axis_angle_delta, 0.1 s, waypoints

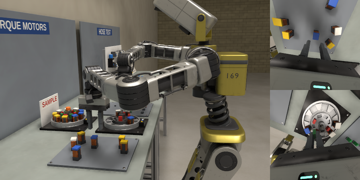R 387 -16 113, 0 -1 -100, 69 -72 0, 9. L 455 219 82, 0 -1 -100, 100 -6 0, 33. Base. Camera 116 1102 422, 19 -96 -21, -98 -19 -2

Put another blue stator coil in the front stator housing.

right position: -0.1 0.5 -1.6; rotation: 0.22 -0.02 0.97 2.5; gripper: 0.0
left position: 0.1 1.8 -0.9; rotation: 0.05 0.04 1.00 4.5
base: 0.0 0.0 0.0
